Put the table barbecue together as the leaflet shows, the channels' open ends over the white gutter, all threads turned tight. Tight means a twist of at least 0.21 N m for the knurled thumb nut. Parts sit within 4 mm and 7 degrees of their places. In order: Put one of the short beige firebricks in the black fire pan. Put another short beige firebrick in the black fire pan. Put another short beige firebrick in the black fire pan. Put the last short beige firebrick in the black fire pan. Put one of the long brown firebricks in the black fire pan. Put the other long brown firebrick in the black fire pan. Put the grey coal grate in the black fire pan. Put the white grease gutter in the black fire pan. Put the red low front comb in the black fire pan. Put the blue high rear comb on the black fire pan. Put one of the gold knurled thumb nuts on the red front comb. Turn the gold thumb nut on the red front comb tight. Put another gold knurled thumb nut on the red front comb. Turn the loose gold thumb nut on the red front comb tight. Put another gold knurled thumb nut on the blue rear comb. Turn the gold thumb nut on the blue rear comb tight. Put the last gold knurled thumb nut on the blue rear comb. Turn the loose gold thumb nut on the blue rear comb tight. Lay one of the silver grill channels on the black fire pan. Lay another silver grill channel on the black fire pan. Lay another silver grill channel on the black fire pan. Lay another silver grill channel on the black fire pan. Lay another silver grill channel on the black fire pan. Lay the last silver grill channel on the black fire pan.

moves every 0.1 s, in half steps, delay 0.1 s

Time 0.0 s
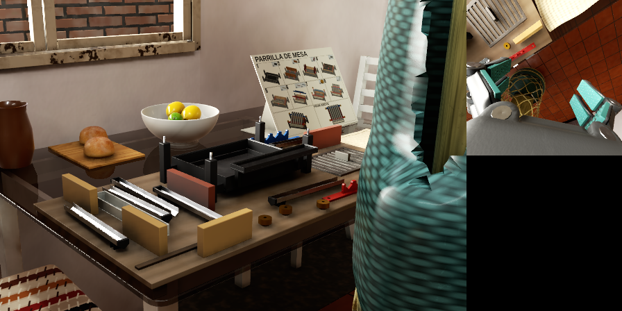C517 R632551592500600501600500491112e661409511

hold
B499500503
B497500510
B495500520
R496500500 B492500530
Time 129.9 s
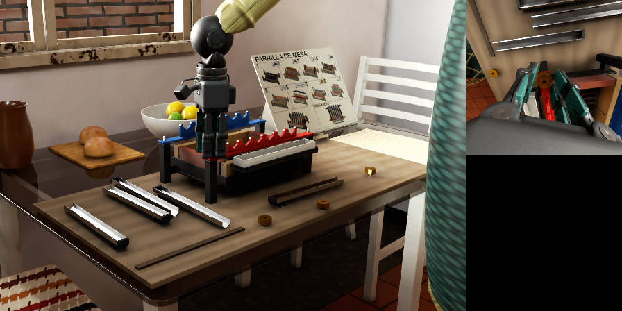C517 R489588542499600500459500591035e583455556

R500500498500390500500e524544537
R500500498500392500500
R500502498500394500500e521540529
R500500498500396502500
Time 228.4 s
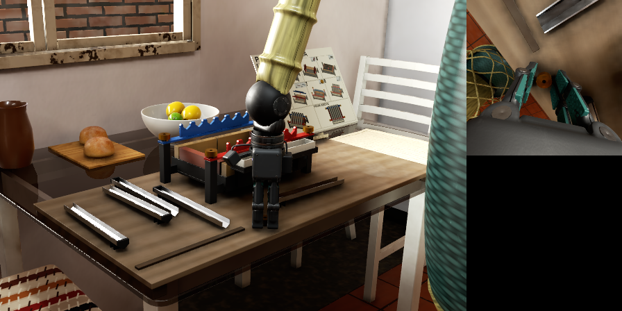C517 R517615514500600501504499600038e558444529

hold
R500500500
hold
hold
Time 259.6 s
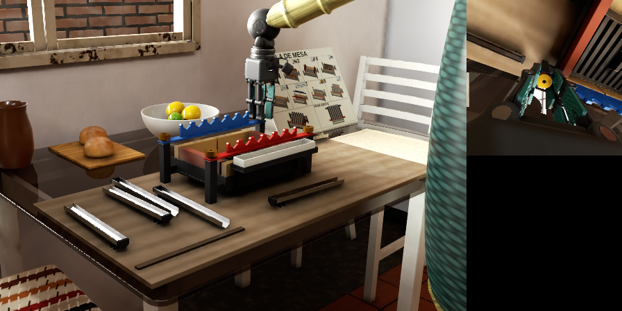C517 R519588628499600501432500427024e620482579

R500500498498582500500
R498500500498598502500
R498498500498606500500e483476489
R498498500500608500500
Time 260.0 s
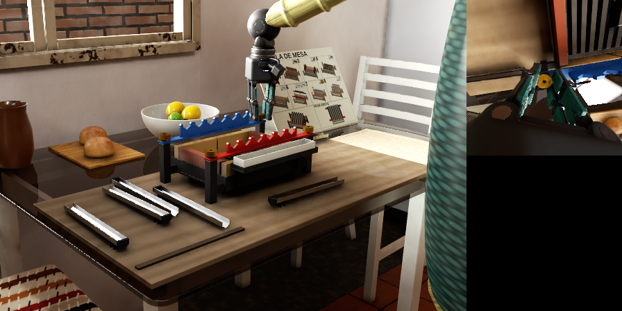C517 R519588628499600501402499483024e617479578

R498498500500610500500
R498498500500612500500
R498498500500610500500e473472483
R498498500500610500500
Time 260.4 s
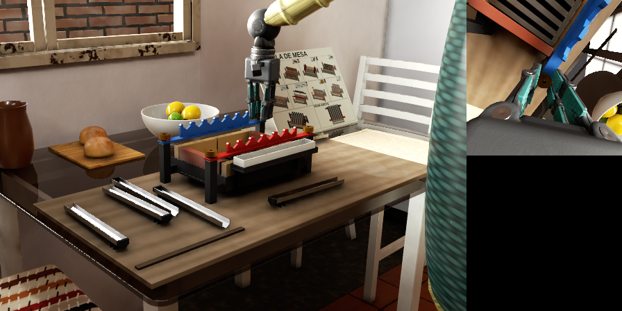C517 R519588628499600501421499561024e612472575

R498498500498610500500
R498498500498612500500
R498498500498612500500e461470476
R498498500498610498500
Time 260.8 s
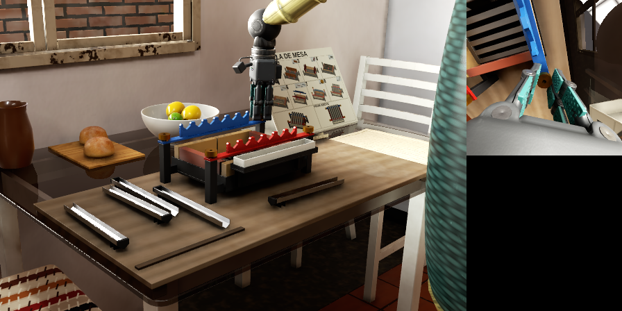C517 R519588628498600501492499600024e605466570

R498498500498610498500
R498498500500612498500e453476470
R498498500500612500500
R500498500500610500500
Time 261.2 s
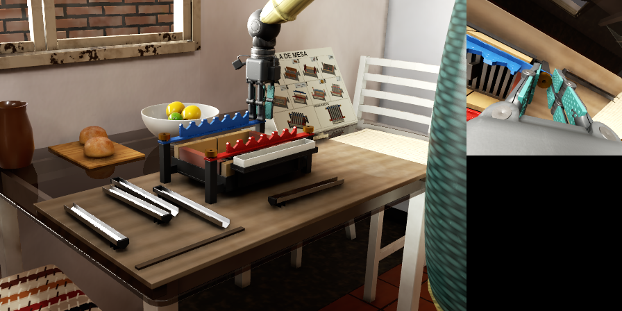C517 R519588628499600501568500573024e595460564

R500498500498610500500
R500498500498610500500
R500498500498610498500
R500498500500610498500
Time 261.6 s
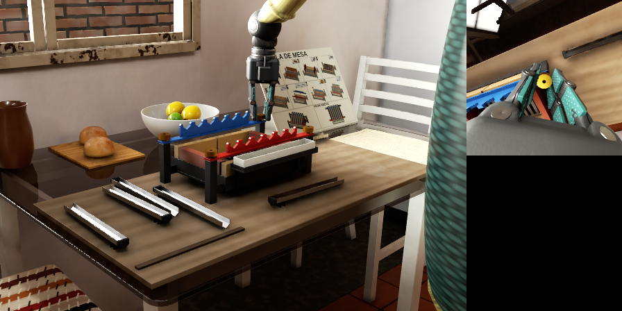C517 R519588628498600500600502499024e584456557

R500498500500610498500e444492463
R500498500500612498500
R500498500498612498500
R500498500498610498500
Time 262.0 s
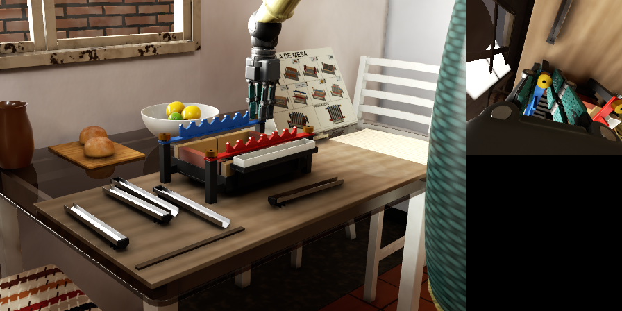C517 R519588628498600501566502425024e572454549

R500498500500610498500
R500498500500610498500
R500500500500602498500e451512468
R500500500500590498500
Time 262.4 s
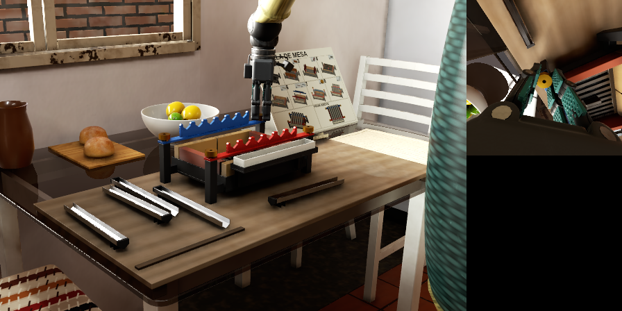C517 R519588628499600501482501402024e557457539

R500500500500580500500
R500500500500568500500
R500500500500546500500
hold
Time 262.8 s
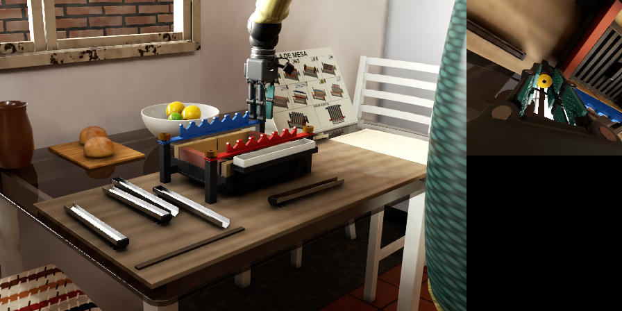C517 R519588628499600501441500419024e551459536

hold
R500500500500504500510
hold
hold
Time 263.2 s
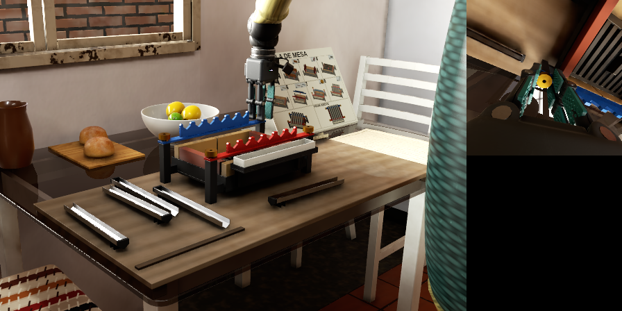C517 R519588628499600501438500422031e550459535

hold
hold
R500490498
R500476498
R500462498
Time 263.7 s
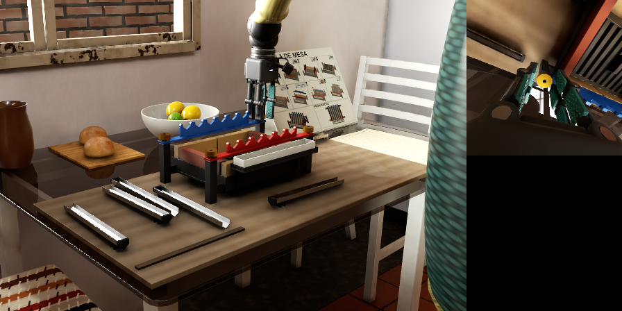C517 R519587628499600501437500422035e550459535

R500452498
R493450482500484500500
R482456457500462498500
R471468431500442498500
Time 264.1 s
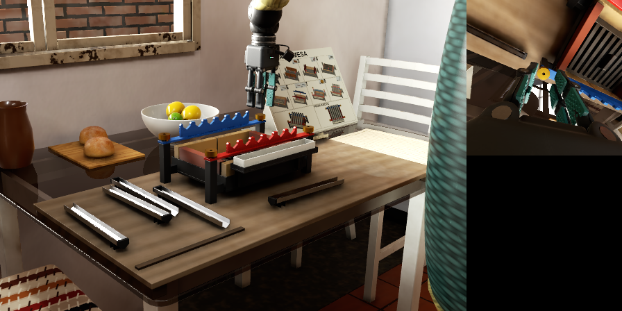C517 R518578627499600501441500420035e552453531

R464482410500426498500
R461492404500416500500
R461494402498414500500
R461496402498414498500
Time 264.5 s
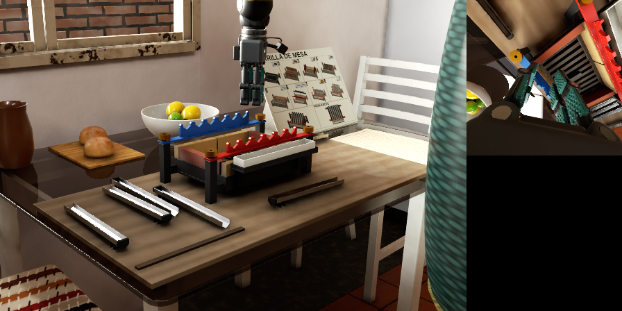C517 R511573609499600501489501401035e554442523

R459496402500414498500e519466477
R457496402500416498500
R459498402498416500500
R459500402498414500500
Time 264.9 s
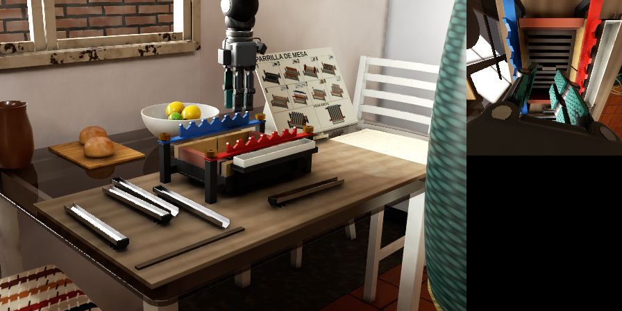C517 R501573585501600502558501418035e559433516

R459500402500414500500
R459498402500414500500
R461498400498416498500e514486497
R459500402500416500500e512490501
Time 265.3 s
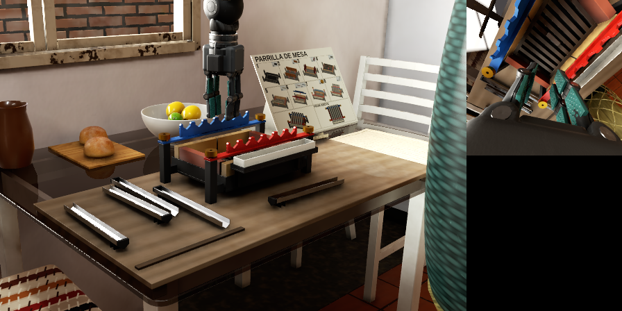C517 R493573566500600502593500463035e560430513

R459502404500416500500
R459504402498416500500
R459506402498416500500
R468530418500430500500
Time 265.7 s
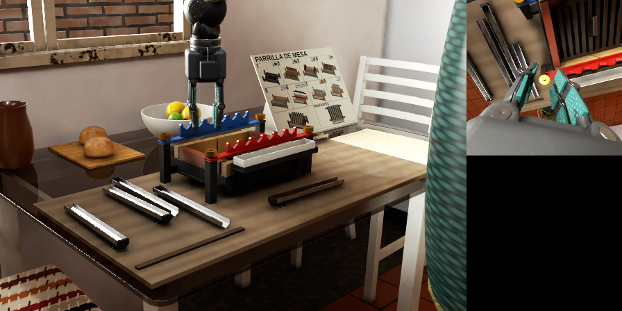C517 R483574542500600503594499534035e561428511

R477562441500450500500
R484588463498468502500e459550524
R491600482498482502500e453560526
R496596490500490500500e453558518
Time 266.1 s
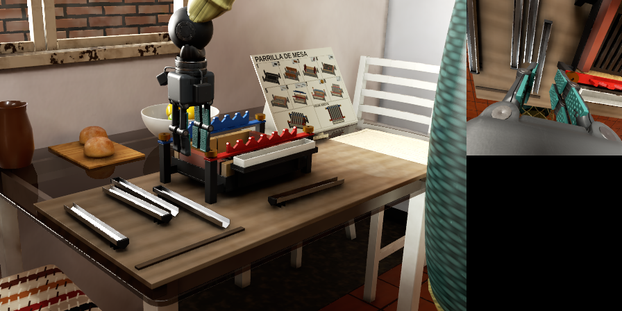C517 R478588531499600502577499564035e552438514

R498582492500494500500e457552510
R498562494e468538506
R500542498
R502522500
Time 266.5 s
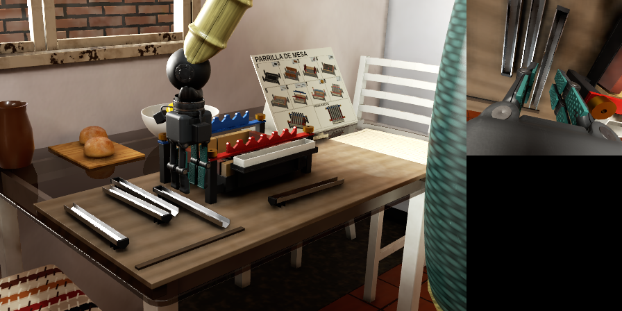C517 R478604529499600502574499567035e544447516

R502508500
R500500500
hold
R500500500500498500495
